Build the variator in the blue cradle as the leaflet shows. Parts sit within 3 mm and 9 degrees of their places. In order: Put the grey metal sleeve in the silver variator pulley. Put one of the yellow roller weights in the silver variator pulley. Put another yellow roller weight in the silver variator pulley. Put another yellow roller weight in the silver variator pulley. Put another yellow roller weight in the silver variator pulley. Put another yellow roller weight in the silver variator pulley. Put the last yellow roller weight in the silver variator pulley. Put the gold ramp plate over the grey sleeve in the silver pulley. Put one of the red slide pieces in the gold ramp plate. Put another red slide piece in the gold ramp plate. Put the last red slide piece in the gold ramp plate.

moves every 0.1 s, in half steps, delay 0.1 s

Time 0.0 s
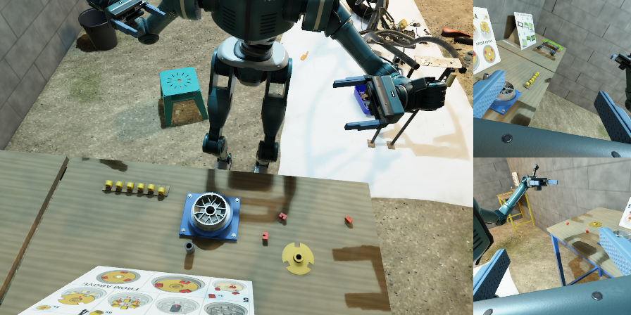C557 R439635456583508445445496417110e411688530 L563632374401507491490481598110e626669441

hold
B504500501
B515501505
B530502510
B544504514
B553504516
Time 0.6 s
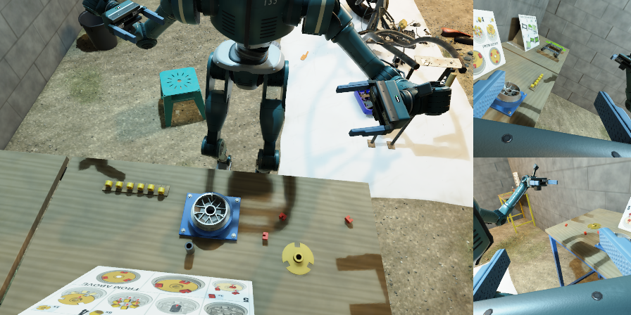C557 R439635442584508447447496415110e410688516 L565632364401507489488481597110e626669433

B557505518
B556505518
B551504516
B543503514
B530502510
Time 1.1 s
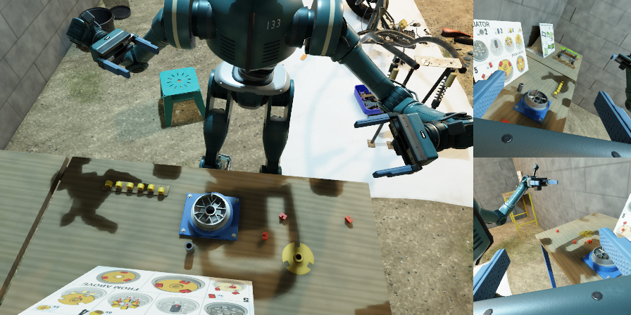C557 R440635408588508452453496412110e406688480 L572632338402507483482481596110e628669411

B515501505
hold
hold
hold
hold
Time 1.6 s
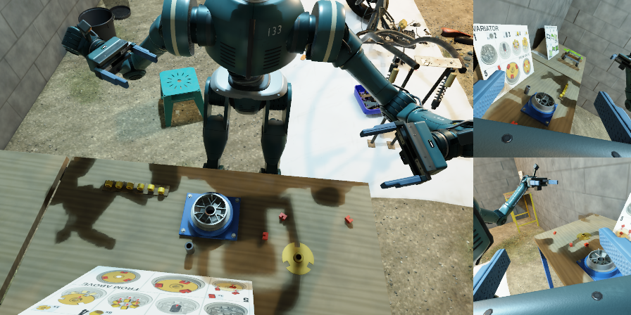C557 R441635404588508453453496412110e406688475 L572632335402507482481481596110e628669408

hold
hold
R507508480502502504460
R514516454506504508460
R522524429511504512460
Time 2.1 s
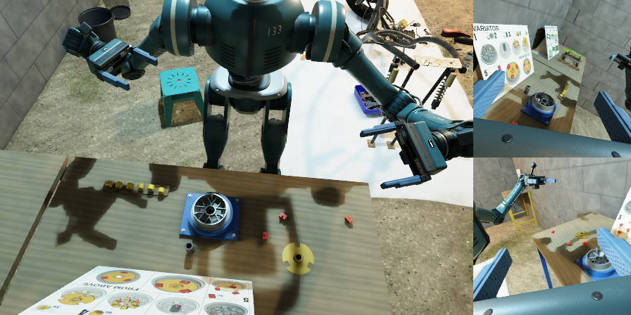C557 R442637399587511452452496412096e404687474 L572632335402507482481481596110e628669408

R527530412511506515460
R530534402512508516460
R532538400514508517462
R530538404512508516500
R526536409511508515500
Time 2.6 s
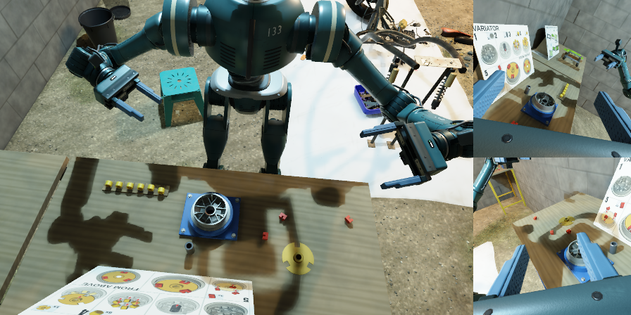C557 R450646374582530451448499414051e389669462 L572632335402507482481481596110e628669408

R521534418509508514500
R516534427509508514500e480444438
R515532431508508512500e505500427
R520536422509508514500e524530409
R527544412511506515500
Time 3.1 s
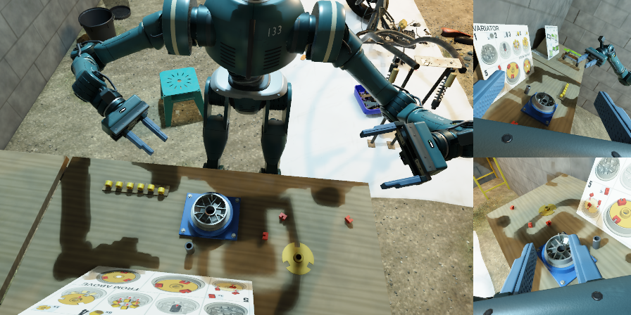C557 R456656353574544449444500417040e386661443 L572632335402507482481481596110e628669408

R529550406512506516500
R528554407512508516500
R528558410511508515500
R525564413511506515500
R524570418511506515500
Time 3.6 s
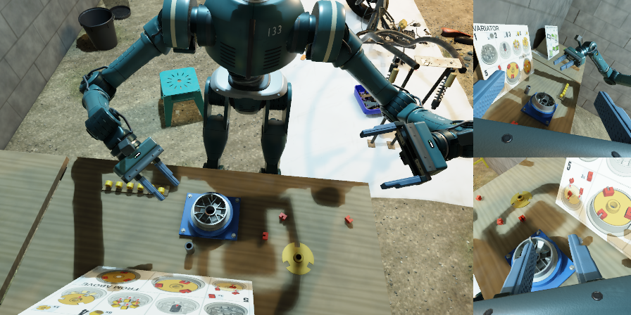C557 R464671329564560452440501420040e399667418 L572632335402507482481481596110e628669408

R523576425509506514500
R520584435506506511500
R515588449506506508500
R509574468505504507500
R503554484
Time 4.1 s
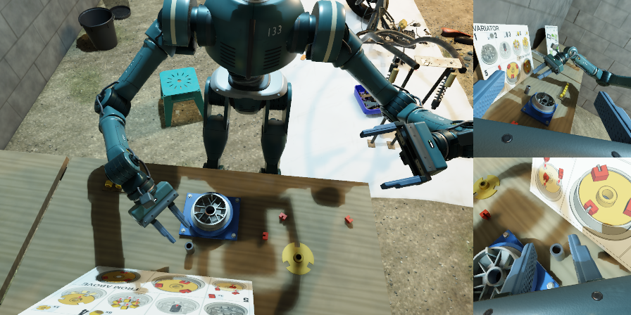C557 R468692313556569454436500423040e410671407 L572632335402507482481481596110e628669408

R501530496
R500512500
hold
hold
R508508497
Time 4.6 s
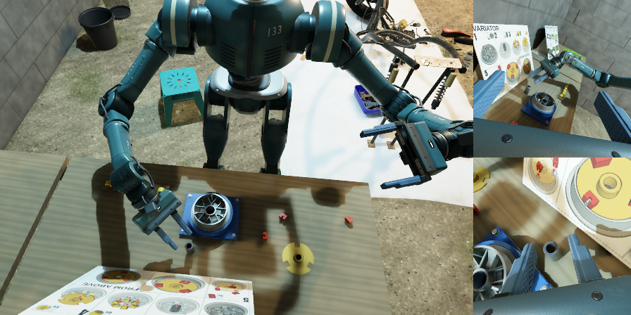C557 R468696313555569454436500423040e411672407 L573632335402507482481481596110e628669408

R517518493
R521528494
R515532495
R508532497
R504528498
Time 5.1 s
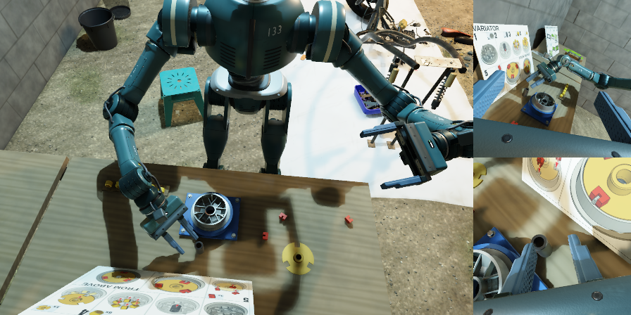C557 R473703311556569454436500423040e415674406 L572632335402507482481481596110e628669408

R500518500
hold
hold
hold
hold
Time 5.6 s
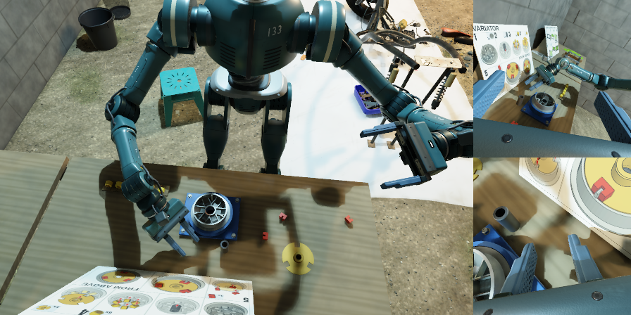C557 R473706311556569454436500423040e415675407 L572632335402507482481481596110e628669408

R500486500
R501470498501498498500
R507458501501488498500
R517456502500476500500
R536462502499470502500
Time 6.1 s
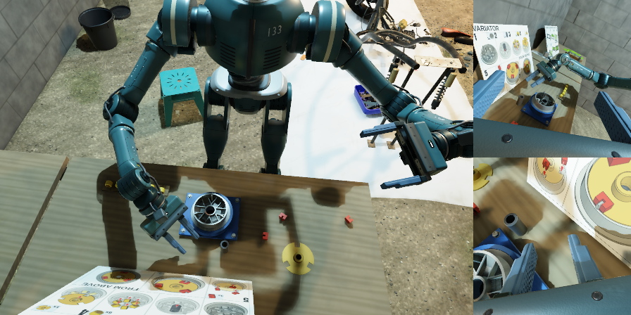C557 R474698312560569460444501417040e415672403 L572632335402507482481481596110e628669408

R551472502500468500500
R560484504500466500500
R560496504500466500500
R553508504500466500500
R543512503500466500500
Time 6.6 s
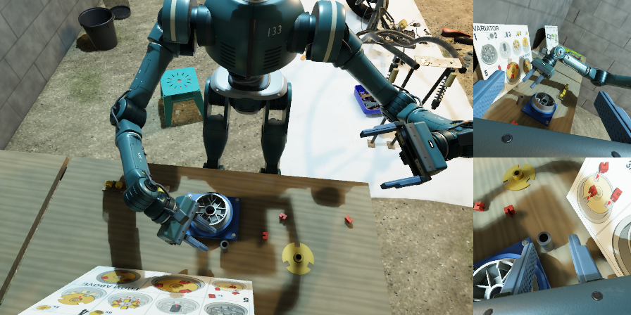C557 R489695313570569480472501404040e426667394 L572632335402507482481481596110e628669408

R533516502500466500500
R521520503500468500500
R511518502500476500500
R504514501499484502500
R500508500499492502500
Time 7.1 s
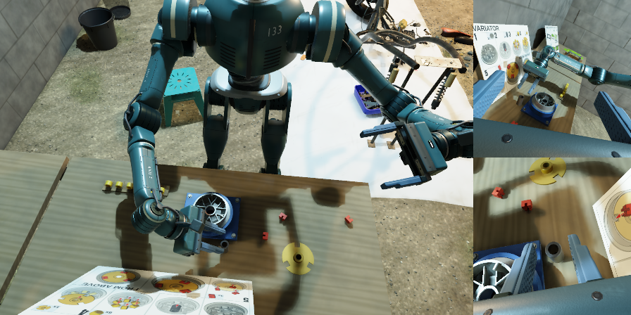C557 R494699313573569499498501400040e437662387 L572632335402507482481481596110e628669408

R500502500
R500500500500500500500
hold
R500502500
R509510502
R516522503
R514528502500498500500
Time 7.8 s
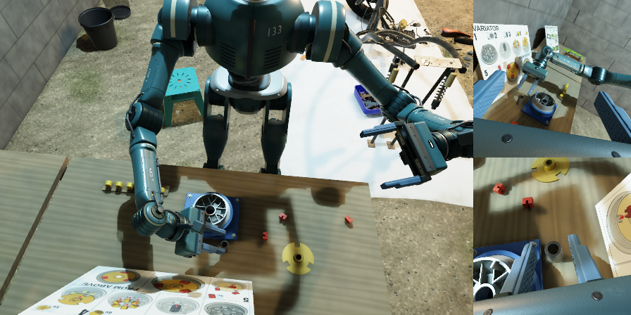C557 R496701314573569500499501400040e439663387 L572632335402507482481481596110e628669408

R507530501
R503518500
R500506500
R500500500
hold
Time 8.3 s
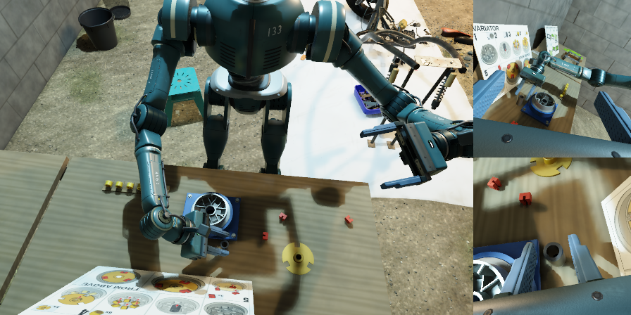C557 R497705314573569500500500400040e441664387 L572632335402507482481481596110e628669408

hold
hold
R500500500500500500475
hold
hold
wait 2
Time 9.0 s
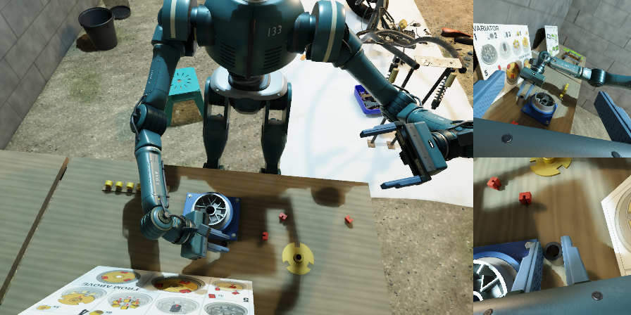C557 R497705314573569500500500400023e441664387 L572632335402507482481481596110e628669408

hold
R500490500500502500500
R500476500500504500500
R497454503500508500500
R496430510500512497500
R489418525500514497500e445510524
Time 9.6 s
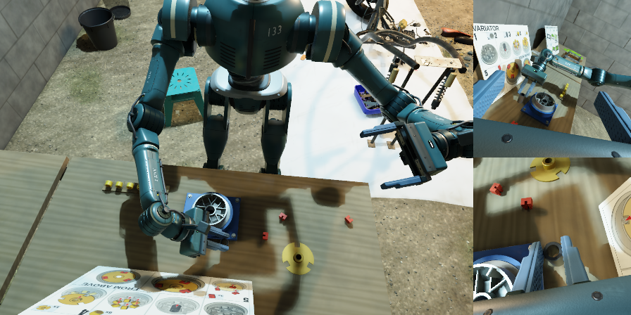C557 R497698314572569497495500400023e435664389 L573632335402507482481481596110e628669408

R479424548500514497500
R471446567501514498500
R463474582501514498500
R464502580501514498500
R471520567501514498500
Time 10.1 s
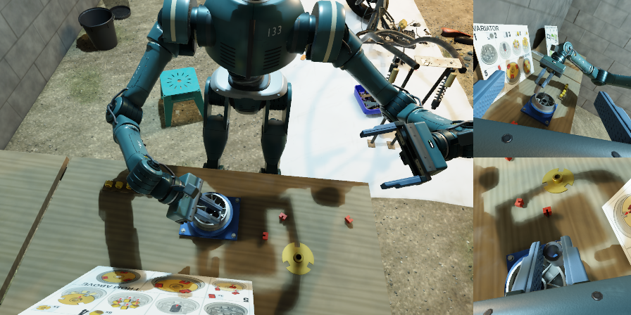C557 R489684330572568486480500402023e414670403 L572632335402507482481481596110e628669408

R483530544501514498500
R491532519500512500500
R496524505500508500500
R500510500
hold
